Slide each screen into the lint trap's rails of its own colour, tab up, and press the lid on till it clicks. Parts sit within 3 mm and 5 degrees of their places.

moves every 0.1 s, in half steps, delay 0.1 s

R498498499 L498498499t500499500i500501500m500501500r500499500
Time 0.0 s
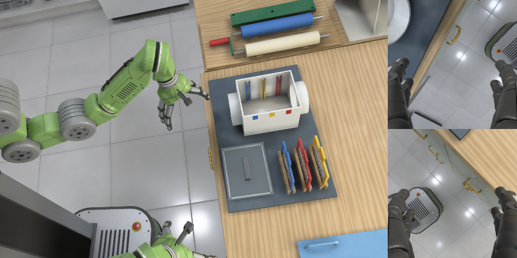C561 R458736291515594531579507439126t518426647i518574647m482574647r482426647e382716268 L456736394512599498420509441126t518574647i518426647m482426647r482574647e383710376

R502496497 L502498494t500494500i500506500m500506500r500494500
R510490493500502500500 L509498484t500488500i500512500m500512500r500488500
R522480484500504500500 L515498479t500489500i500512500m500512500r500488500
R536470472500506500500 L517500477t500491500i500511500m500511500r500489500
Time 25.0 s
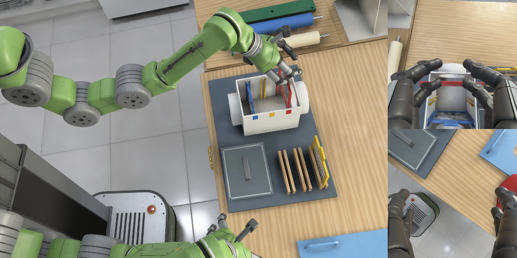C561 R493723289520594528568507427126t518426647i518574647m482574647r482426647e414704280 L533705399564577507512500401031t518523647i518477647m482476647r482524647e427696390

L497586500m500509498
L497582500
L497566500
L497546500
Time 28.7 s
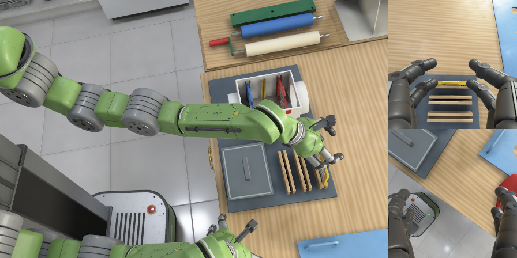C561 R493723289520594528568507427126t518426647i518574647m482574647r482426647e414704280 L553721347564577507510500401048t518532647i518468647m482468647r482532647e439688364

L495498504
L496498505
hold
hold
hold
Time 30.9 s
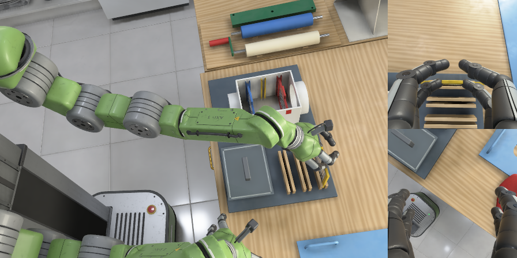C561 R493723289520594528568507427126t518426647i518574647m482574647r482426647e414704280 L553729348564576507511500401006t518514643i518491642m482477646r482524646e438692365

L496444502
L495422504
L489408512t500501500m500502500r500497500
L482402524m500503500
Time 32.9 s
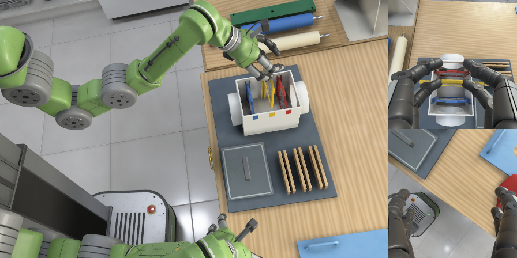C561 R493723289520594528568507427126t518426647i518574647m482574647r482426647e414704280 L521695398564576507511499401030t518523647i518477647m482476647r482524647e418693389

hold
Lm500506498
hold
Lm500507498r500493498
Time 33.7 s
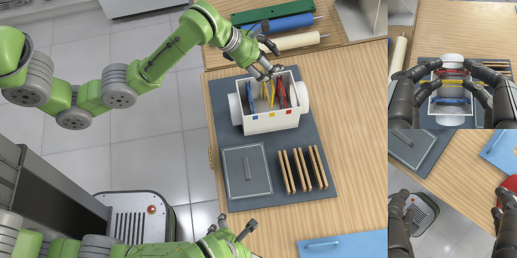C561 R493723289520594528568507427126t518426647i518574647m482574647r482426647e414704280 L521695397564576507511500401030t518523647i518477647m482476647r482524647e418693389

L499508502
L499520502m500507498r500492498
L499528502
L499532502
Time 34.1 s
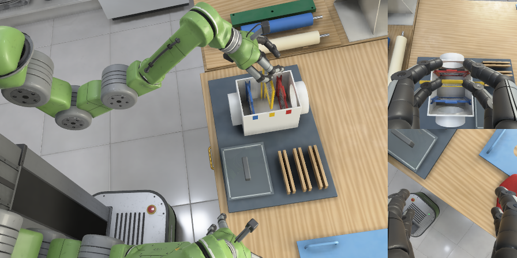C561 R493723289520594528568507427126t518426647i518574647m482574647r482426647e414704280 L521697397564576507511499401030t518523647i518477647m482476647r482524647e418694389

L497540500m500508498
L497552500
L498570499
L498584499
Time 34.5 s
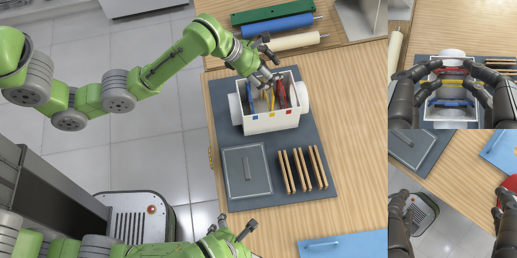C561 R493723289520594528568507427126t518426647i518574647m482574647r482426647e414704280 L522707398564576507511499401030t518523647i518477647m482476647r482524647e416700389

L497582500r500491498
L499568502
L500546500
L500532500t500503500i500497500m500506499r500494498
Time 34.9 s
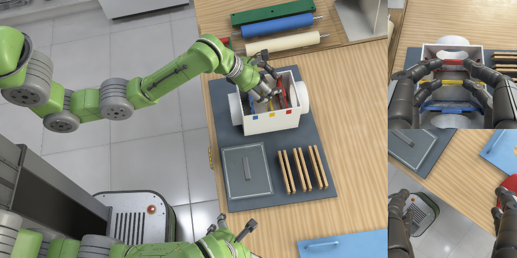C561 R492723289520594528568507427126t518426647i518574647m482574647r482426647e414704280 L521725398564577507511500401030t518523647i518477647m482476646r482524647e411710388

L500514500t500508500i500491500m500499499r500501498
Lt500509500i500490500m500496499r500504499
Lm500495499r500505499
Lm500494500r500506500
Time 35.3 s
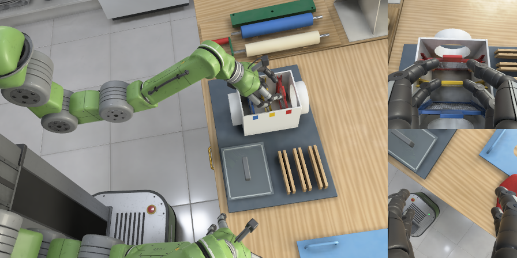C561 R493723289520594528568507427126t518426647i518574647m482574647r482426647e414704280 L521728398564576507511499401044t518530647i518470647m482474646r482525645e410711388

Li500499500m500494501r500505501
Lr500504501
hold
hold
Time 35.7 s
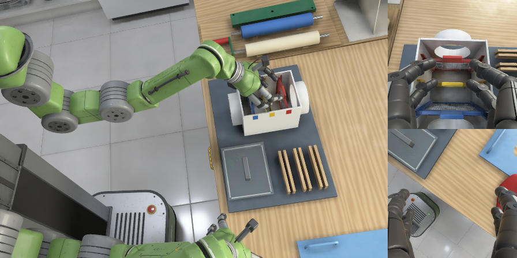C561 R493723289520594528568507427126t518426647i518574647m482574647r482426647e414704280 L522727398564576507511500401050t518533647i518467647m482468647r482532646e410711388

L497486500
L498468499
L495442494
L491420486
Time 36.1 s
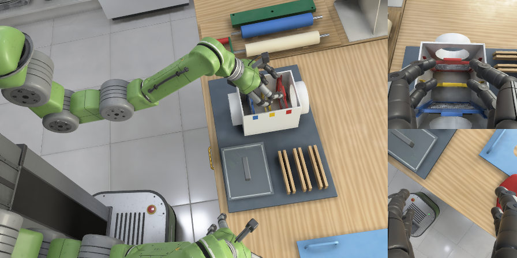C561 R493723289520594528568507427126t518426647i518574647m482574647r482426647e414704280 L522723397564576507511500401050t518533647i518467647m482467647r482532646e411709388

L481416461
L472424437t500503500i500498500m500497500r500503500e507472473
L463450416502502501500t500508500i500492500m500492500r500509500
L458474402t500513500i500487500m500487500r500514500
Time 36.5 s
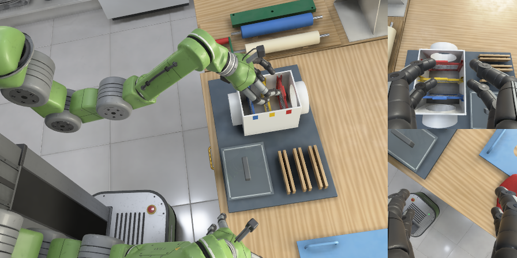C561 R493723289520594528568507427126t518426647i518574647m482574647r482426647e414704280 L517706387565576507511500401052t518534647i518466647m482466647r482534646e413702385

L456492398t500513500i500486500m500487500r500514500
L454500400m500491500r500509500
L456512401
L460526406m500498500
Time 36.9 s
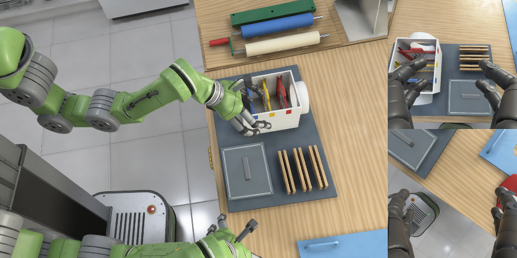C561 R493723289520594528568507427126t518426647i518574647m482574647r482426647e414704280 L507705362564576507510500401081t518549647i518452647m482452647r482548646e406703375

L465554422499502502500
L473580443
L484598468
L494604488
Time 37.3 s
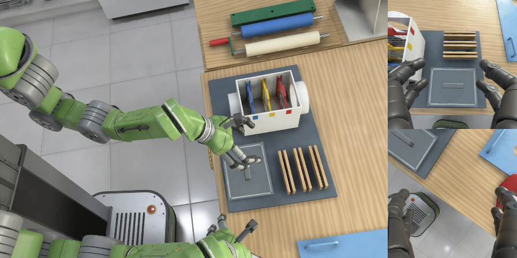C561 R493723289520594528568507427126t518426647i518574647m482574647r482426647e414704280 L502722349564577506510500400082t518549647i518451647m482452647r482549646e399710372

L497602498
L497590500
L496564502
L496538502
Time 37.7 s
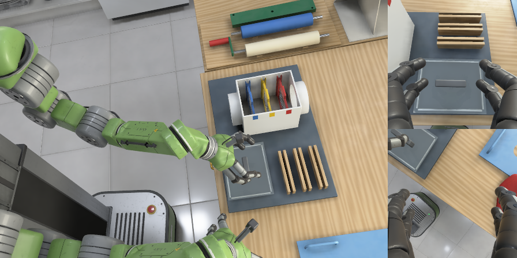C561 R493723289520594528568507427126t518426647i518574647m482574647r482426647e414704280 L501741349564577506510500400082t518549647i518451647m482451647r482549646e394719373

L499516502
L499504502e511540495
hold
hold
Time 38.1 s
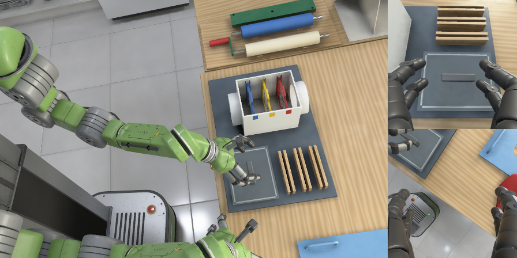C561 R493723289520594528568507427126t518426647i518574647m482574647r482426647e414704280 L502743349564577506509500400082t518549647i518451647m482451647r482549646e394720374

hold
L506500492
L516504482
L527516473
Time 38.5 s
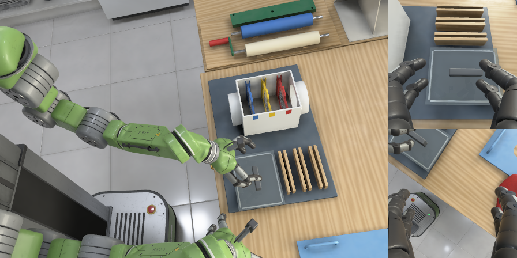C561 R493723289520594528568507427126t518426647i518574647m482574647r482426647e414704280 L503743347564577506509500400082t518549647i518451647m482451647r482549646e395719373

L528528471498498499500t500497500i500503500m500502500r500497500
L517532480t500495500i500506500m500506500r500493500
L504528495t500498500i500502500m500502500r500498500
L496516502t500497500i500506500m500506500r500493500
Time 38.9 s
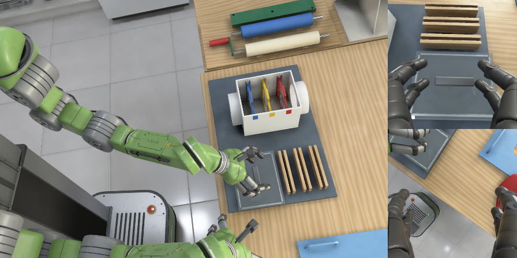C561 R493723289520594528568507427126t518426647i518574647m482574647r482426647e414704280 L508749342564577506511499401075t518546647i518455647m482455647r482546646e399719370

Lt500501500i500499500m500499500r500501500
hold
Lt500499500i500503500m500503500r500500501
Lt500496500i500505500m500505500r500499500
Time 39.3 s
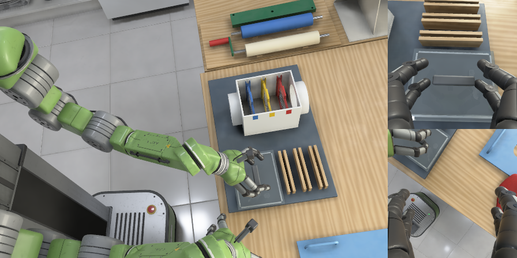C561 R493723289520594528568507427126t518426647i518574647m482574647r482426647e414704280 L508751343564576506510499401075t518546647i518455647m482455647r482546646e399720370

Lr500499500
Lt500500499i500501500m500501500
Lt500494499i500510499m500509499r500489499
Lt500487499i500520497m500520497r500479498
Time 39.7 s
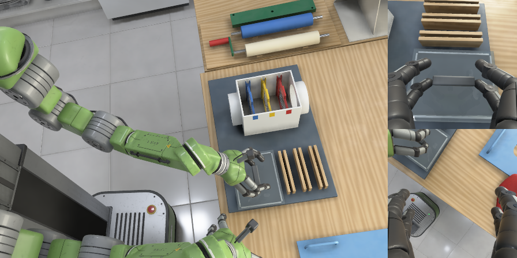C561 R493723289520594528568507427126t518426647i518574647m482574647r482426647e414704280 L508751342564576506510499401067t518543646i518460647m482460647r482545647e399720370

Lt500482497i500526494m500527494r500472495
Lt500503501i500492501m500499500r500497500
Lr500497500
Lr500496500
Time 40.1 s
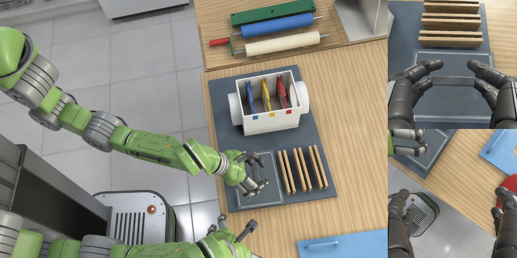C561 R493723289520594528568507427126t518426647i518574647m482574647r482426647e414704280 L508751342564576506510499401044t518533646i518473645m482460647r482542647e399720370

Lr500495500
hold
L499496502r500495500
L499486502r500495500
L498468503m500503500r500495500
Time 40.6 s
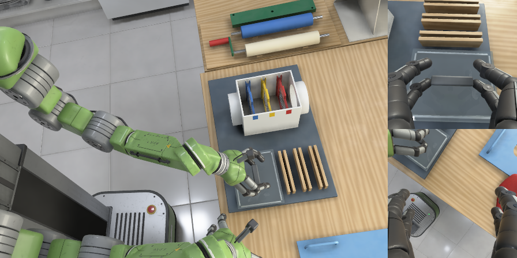C561 R493723289520594528568507427126t518426647i518574647m482574647r482426647e414704280 L508751342564576506510499401063t518539647i518461647m482458647r482541647e399720370

L498440503500502500500m500504500
L499416509500508500500m500505500
L502402521500516500500
L505400534500524500500m500506500r500495500e520470517
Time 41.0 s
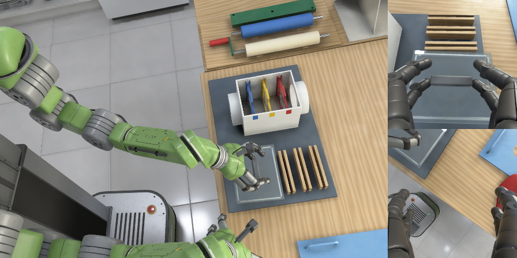C561 R493723289520594528568507427126t518426647i518574647m482574647r482426647e414704280 L508736344565576503506499400063t518539647i518461647m482458647r482540647e401714371

L506414542500532500500m500506499r500495499e523482522
L509434546500536500500m500506499e523484529
L509450546500538500500m500507499r500494499e524480532
L509460546500538500500e524480532
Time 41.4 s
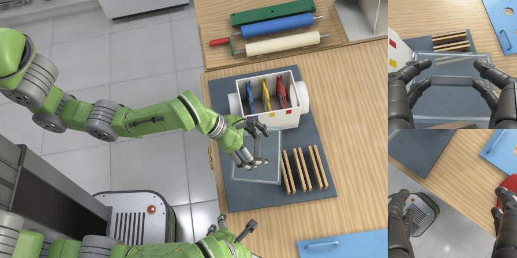C561 R493723289520594528568507427126t518426647i518574647m482574647r482426647e414704280 L509721351564576490485500401063t518540647i518460647m482458647r482541647e404711375

L507470548500536500500
L507474548500536500500m500507499
L509478546500538500500m500508499r500493499
L509484546500538500500
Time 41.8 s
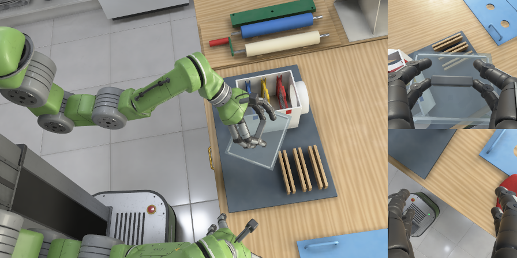C561 R493723289520594528568507427126t518426647i518574647m482574647r482426647e414704280 L512714361559576473458500409063t518540647i518460647m482459646r482541647e409707382

L509486546500536500500
L509488546500536500500m500508500
L509490546500536500500r500492500
L509494546500536500500m500509500
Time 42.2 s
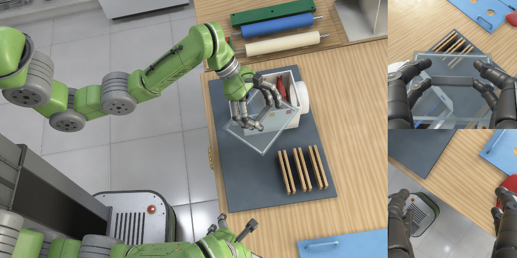C561 R493723289521594528568507427126t518426647i518574647m482574647r482426647e414704280 L514711370549576457434500425063t518540647i518460647m482459646r482541646e416701390

L508496543500536500500
L508496543500538500500r500491499
L510498544500538500500m500509499
L510498544500536500500r500490499
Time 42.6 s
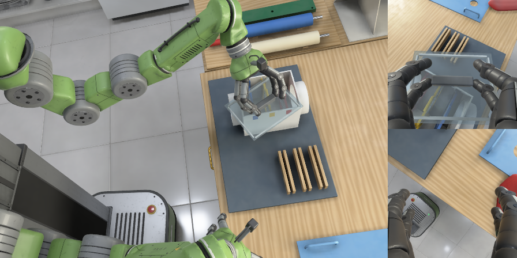C561 R493723289521594528568507427126t518426647i518574647m482574647r482426647e414704280 L516711380534576445415500447063t518540647i518460647m482459647r482541647e424693398

L508498543501536498500e551458535
L508496543501536498500e554462535
L509498539500532500500e554462532
L507502535501528498500m500510499r500489499e547462527
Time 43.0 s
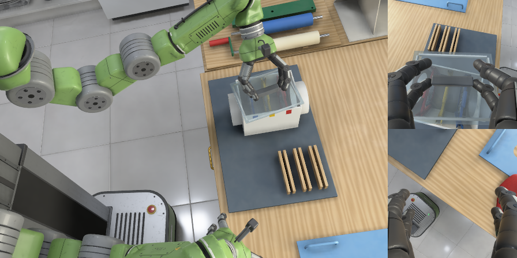C561 R493723289521594528568507427126t518426647i518574647m482574647r482426647e414704280 L518711389517576438404500473063t518540647i518460647m482459647r482541647e435683406

L502508524501520498500e530476517
L499514512501510498500e518494509
L498510503e510502503
Le504502501
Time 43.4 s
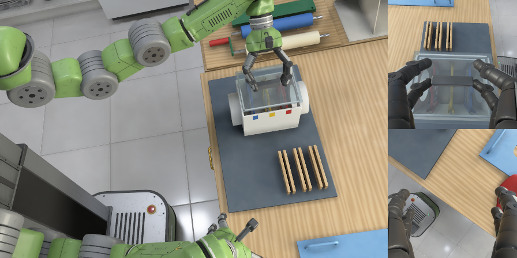C561 R493723289520594528568507427126t518426647i518574647m482574647r482426647e414704280 L519713395507576435401500489063t518540647i518460647m482459647r482541647e442678411

Lm500510498r500488498
L496498499500500500500
Lm500511498
hold
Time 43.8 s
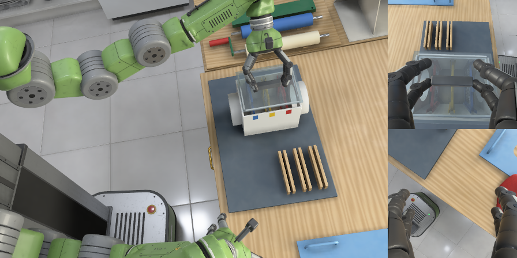C561 R493723289520594528568507427126t518426647i518574647m482574647r482426647e414704280 L519714395507576436401501489063t518540647i518460647m482459646r482540646e442678411

hold
Lm500512499
L494496495
hold
Lm500513499r500488499
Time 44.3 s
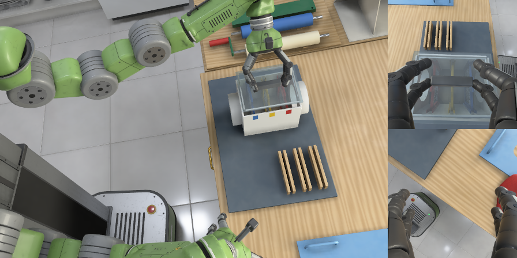C561 R493723289520594528568507427126t518426647i518574647m482574647r482426647e414704280 L519714395507576435401500489063t518540647i518460647m482459646r482540646e442678411

hold
hold
L494508501m500513499
L493522502500498500500
L494528501
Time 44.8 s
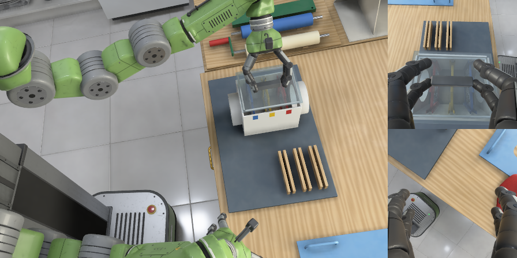C561 R493723289520594528568507427126t518426647i518574647m482574647r482426647e414704280 L519715395507576436401500489063t518540647i518460647m482459646r482541647e441680411

L496528499m500514499
L496526499r500487499
L496522499
L495520496
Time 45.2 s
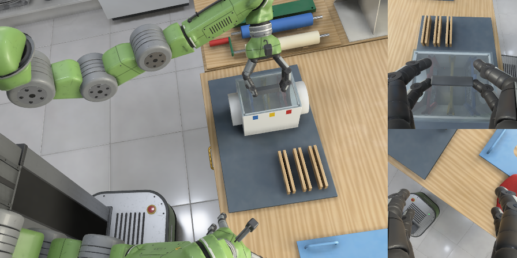C561 R493723289520594528568507427126t518426647i518574647m482574647r482426647e414704280 L519721395508576435401500489063t518540647i518460647m482459647r482541647e441684411

L495526494502500501500
L496532495m500514498r500486498
L496536495
L498536496
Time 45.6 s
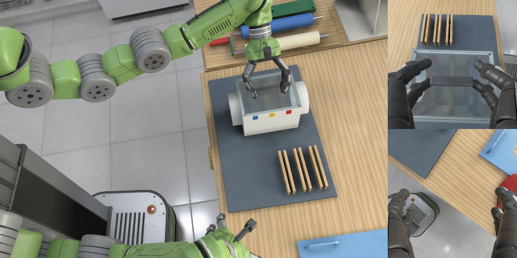C561 R492723289521594528568507427126t518426647i518574647m482574647r482426647e414704280 L519722395508576436401501488063t518540647i518460647m482459647r482540646e441685411

Lm500516499r500486500
L497528498r500486501
L496520499
L497506500m500516499r500486501
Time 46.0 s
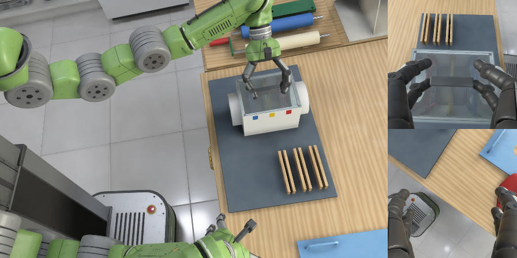C561 R492723289521594528568507427126t518426647i518574647m482574647r482426647e414704280 L519722395508577436401501488063t518540647i518460647m482459646r482540645e442684411

L496494502m500517499e497504500
L494488501
L494484498
Lr500485499
